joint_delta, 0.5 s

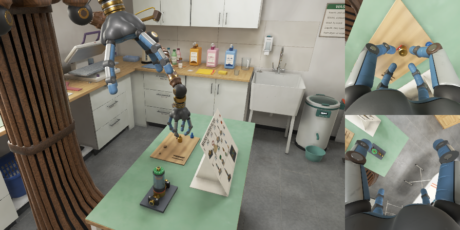R joints 60 107 -87 113 90 -76 155, 713 -290 648, 34 -3 -94, -16 -99 -3, 195, tips 0 -110 179, 109 0 179, 0 109 179, -109 0 179. L joints 56 70 -126 85 69 -54 -52, 614 382 82, 0 1 -100, 6 100 1, 58, tips 0 39 179, 39 0 179, 0 -39 179, -39 0 179. Torso joints 676. Base. Camera 1048 -891 847, -32 84 -43, 94 35 0

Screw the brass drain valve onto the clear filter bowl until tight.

Rt500500500i500500500m500500500r500500500 L492468502454498513500501t500500500i501500500m500499500r500500500 B500500500
